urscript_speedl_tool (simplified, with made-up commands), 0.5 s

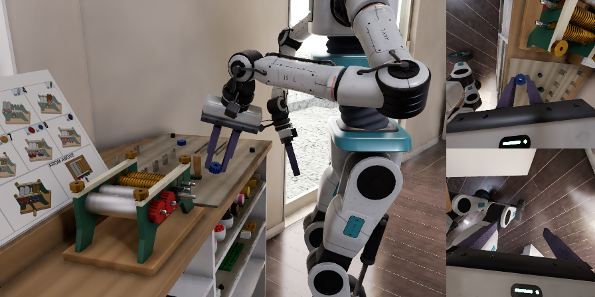R 271 560 1510, 28 94 -19, 10 17 98, 128. L -23 329 933, -27 92 27, -96 -27 -4, 27. Base. Camera 1175, -1 30 95, 100 2 0

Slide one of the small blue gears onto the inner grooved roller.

right: speedl(in_tool([0.000, 0.000, 0.000, 0.00, 0.00, 0.00]), a=5)
right: rq_move(0)
left: speedl(in_tool([0.070, -0.016, -0.050, -0.53, -0.35, -0.24]), a=5)
left: rq_move(255)
set_base([0.000, 0.000, 0.000])
